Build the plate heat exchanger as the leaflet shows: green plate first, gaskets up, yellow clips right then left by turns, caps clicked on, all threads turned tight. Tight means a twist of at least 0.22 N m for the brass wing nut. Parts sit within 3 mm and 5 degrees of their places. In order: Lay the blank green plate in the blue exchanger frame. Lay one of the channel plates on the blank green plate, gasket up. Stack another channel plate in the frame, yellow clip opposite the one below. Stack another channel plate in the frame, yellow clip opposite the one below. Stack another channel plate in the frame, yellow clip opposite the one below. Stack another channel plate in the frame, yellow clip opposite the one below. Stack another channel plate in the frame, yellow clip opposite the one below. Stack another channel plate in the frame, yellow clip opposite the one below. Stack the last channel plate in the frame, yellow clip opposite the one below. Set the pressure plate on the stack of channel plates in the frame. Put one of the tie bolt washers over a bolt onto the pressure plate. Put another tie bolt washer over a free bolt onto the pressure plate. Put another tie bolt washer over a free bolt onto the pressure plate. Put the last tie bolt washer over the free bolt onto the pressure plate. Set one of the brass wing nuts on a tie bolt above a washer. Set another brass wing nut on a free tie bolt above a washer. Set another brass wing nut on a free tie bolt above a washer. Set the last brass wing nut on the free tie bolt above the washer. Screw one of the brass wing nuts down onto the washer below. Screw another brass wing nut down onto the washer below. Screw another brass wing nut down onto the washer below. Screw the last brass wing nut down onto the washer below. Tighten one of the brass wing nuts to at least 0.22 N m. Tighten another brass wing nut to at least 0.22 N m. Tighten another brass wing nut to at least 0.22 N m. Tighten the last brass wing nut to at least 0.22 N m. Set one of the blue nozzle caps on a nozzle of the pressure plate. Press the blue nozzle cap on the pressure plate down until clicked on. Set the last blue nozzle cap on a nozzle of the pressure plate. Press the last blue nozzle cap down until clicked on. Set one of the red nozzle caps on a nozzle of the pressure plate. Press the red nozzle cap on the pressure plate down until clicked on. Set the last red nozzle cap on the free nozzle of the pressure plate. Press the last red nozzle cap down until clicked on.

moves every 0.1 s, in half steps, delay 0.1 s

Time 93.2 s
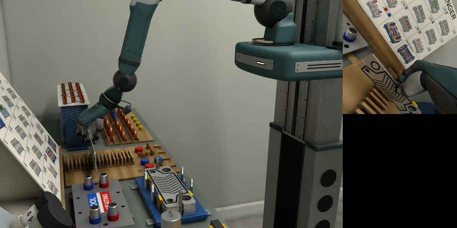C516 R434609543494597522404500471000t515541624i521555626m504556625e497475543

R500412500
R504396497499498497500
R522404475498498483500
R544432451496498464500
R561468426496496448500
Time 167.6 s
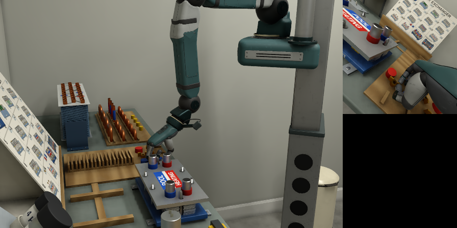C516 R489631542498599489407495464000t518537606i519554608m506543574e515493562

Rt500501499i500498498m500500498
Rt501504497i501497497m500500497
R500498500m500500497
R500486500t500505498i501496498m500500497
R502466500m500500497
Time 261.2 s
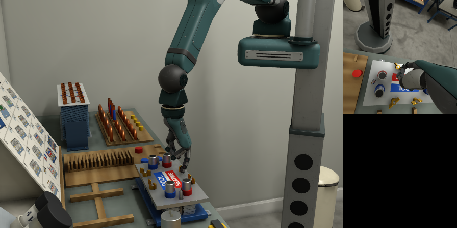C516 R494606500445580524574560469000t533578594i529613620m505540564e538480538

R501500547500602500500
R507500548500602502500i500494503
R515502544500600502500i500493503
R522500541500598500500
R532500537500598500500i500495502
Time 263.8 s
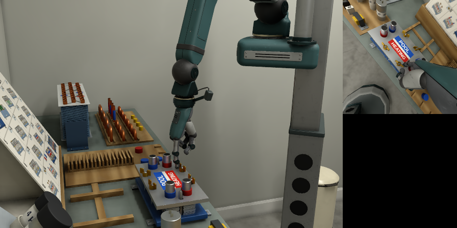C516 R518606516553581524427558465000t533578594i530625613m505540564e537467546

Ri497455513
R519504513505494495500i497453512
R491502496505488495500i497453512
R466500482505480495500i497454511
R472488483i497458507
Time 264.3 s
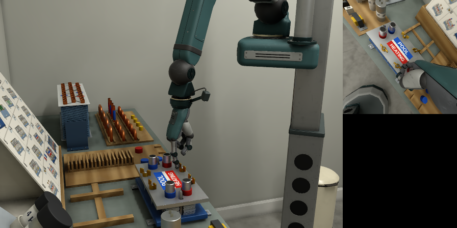C516 R514606514552581526428558463000t533578594i529612621m505540564e537468545

R493470495504490497500
R507446505
R510430508i498485501
R502434502i502518499
R498456500i502526497
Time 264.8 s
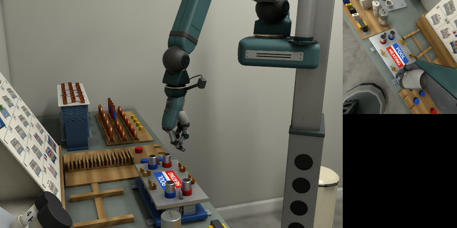C516 R512594513552580530431560459000t533576596i527582626m505540564e538464547

R500478500i502524495
Ri500513496
hold
hold
hold
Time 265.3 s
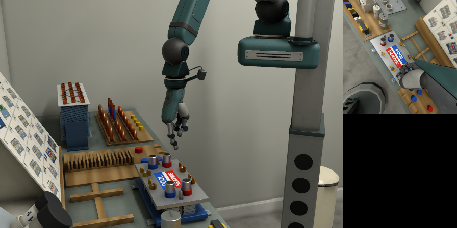C516 R512590513552580531431560459000t533578594i529609622m505540564e539460549

Rt500494508i498500500
Rt497474523i493499501m500501503
Rt490436532i489497502m501502507
Rt487425522i490496502m501501507
Rt487444508i493497501m501501506
Rt490464497m500502504
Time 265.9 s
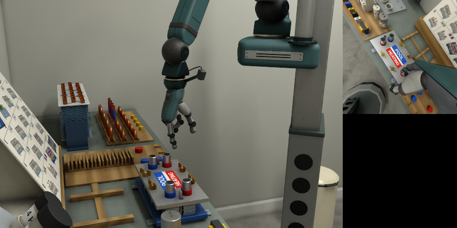C516 R512590513552580531431560459035t525525627i519608623m506542570e539460549

Rt494482496m500502503
hold
hold
R499502504498502502500t500512501i500483502
R494504511497506505500t500516501i500481502
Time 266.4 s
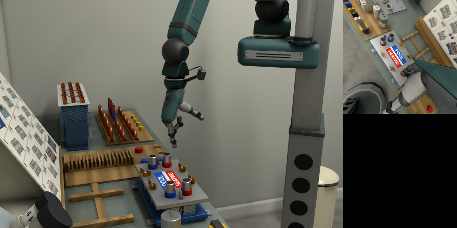C516 R512590513552580531431560459071t515489623i515606623m506544574e539460549

R488508523493510507500i500484501
R481512536488514511500t500510500i500488500
R475518550485520515500t500513500i500488500
R471524561481526520500t500514500i500488500
R467528570478532523500t500511500i500490500
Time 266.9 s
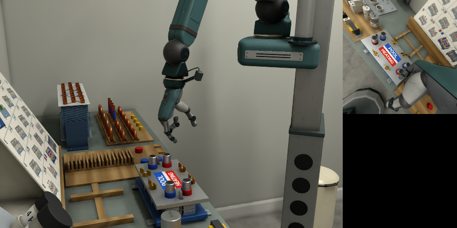C516 R508593519548586519423551463039t515509625i515581625m506544574e537457553

R462532575475534527500t500509500i500495500
R460540577475534527500t500499500
R462548579475534529500t500503499i500494499m500500498
R462556579477532527500t500500499i500498500m499500500
R464560574479532527500t500506499i500495499m500500499
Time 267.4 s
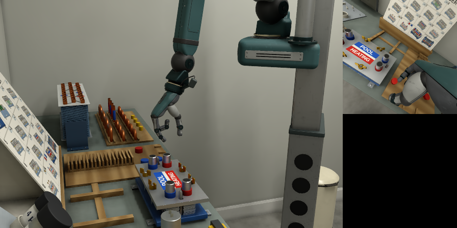C516 R498603536528595489406526480024t515519624i516572625m506544574e528460562

R467558570481528526500t500501500i499500500m500500501
R471554563482526524500t500504500i500496499m500500499
R475548552487520519500t500500501i500503501m500500501
R481542536491514514500
R490532522494508509500
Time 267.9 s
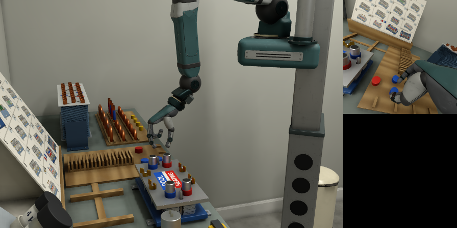C516 R490617551504595469400504501017t515524624i515568625m506543573e515478570

R496524511497504505500
hold
R498504502
hold
hold
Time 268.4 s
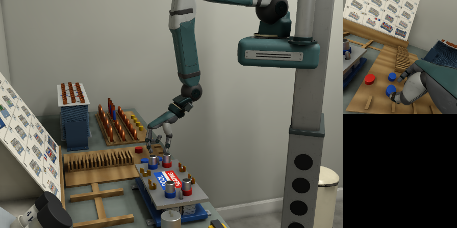C516 R488622554498594467400500505020t515523625i516572626m506543574e513485571

R501506496
R500512492500498500500
R500520488500496500500
R500524490
R501524494
R502518498t500506500i500494500
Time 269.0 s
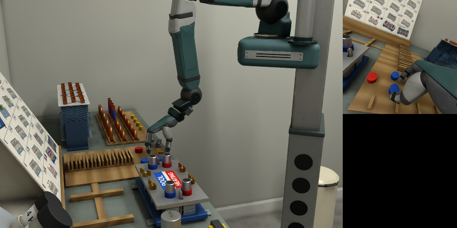C516 R488625552499594467400500503020t515523625i516572626m506543574e512489570

R500512500
Rt500506500i500494500
Rt500501499i500498499
Rt500505498i500494498m500500499
Rt500509497i501490497m500500497
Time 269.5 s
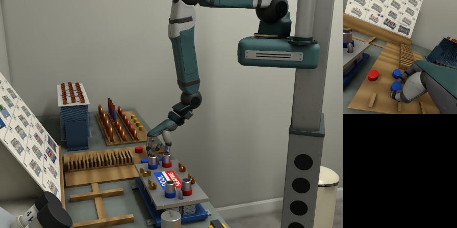C516 R488628552499594467400500503014t515527625i516567626m506543574e512492569

Rt500512497i501488497
R500498502m500500497
R500484502t501511498m500500497
R502464498m500500497
R502436479500494500500m500500497
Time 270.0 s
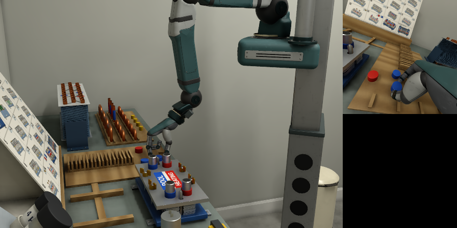C516 R488626552499594467400500503012t515528624i515565625m506544570e512491570

R506414456500488500500
R508404425500482500500t501511497m500500497
R512410404500478500500
R514430385500474498500m500500497
R516452373500474498500
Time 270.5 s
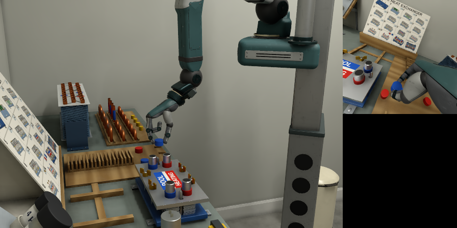C516 R490605536503594467401500490012t515528624i515566625m506544566e521471564

R516476364500472500500
R518490360500474500500m500501498
R520498360500474500500
R521498357498476500500
R522500359498478500500
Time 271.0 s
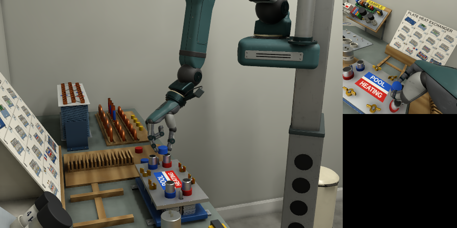C516 R494601502511595470406500467012t515528624i515566625m506545563e533467550

R520500362498480500500
R517500368500482500500
R516500383500484500500
R513508418500490500500
R508516456498494500500
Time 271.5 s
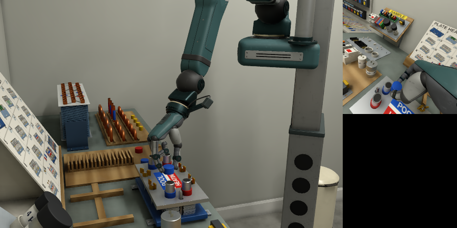C516 R498601469516595472412501452012t515528624i515566625m506545563e540475538

R501514485
R499506496
hold
hold
R502500502
hold
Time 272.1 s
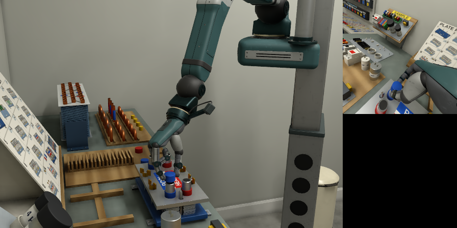C516 R498603466516594472413500451012t515528624i515566625m506545563e541480536

R500504500
R500514500498500500500
R500522500
R500522500
R500518500t500505499i501494499
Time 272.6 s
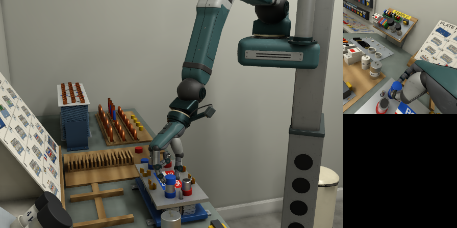C516 R499606466516594471413500451012t515528624i515566625m506545563e541482535

Rt500499500i500499500
R500504502t500498500i500502500
Rt500496500i500504500
Rt500494500i500506500m500499503
Rt500495500i500506500m500499506
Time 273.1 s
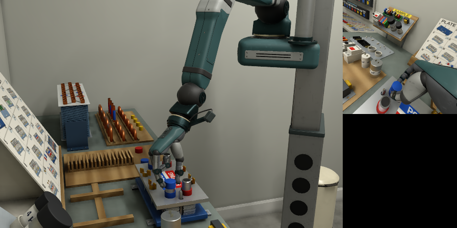C516 R499608466516594471413499451016t515525624i515568625m506545563e541484535

Ri500503500m500500507
R500498500m500500506
R502486500m500500506
R500474498498500502500
R484472491495500505500t501498500
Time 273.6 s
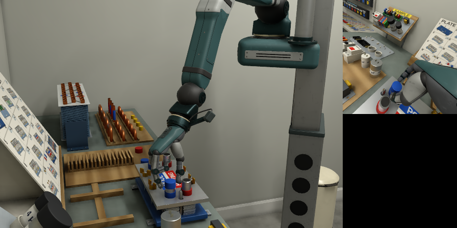C516 R499607466516594471413500451021t515522624i515573625m507544571e541483535

R466480482491502508500
R468498484491504506500
R482518491
R494526499t500501500
R498532502
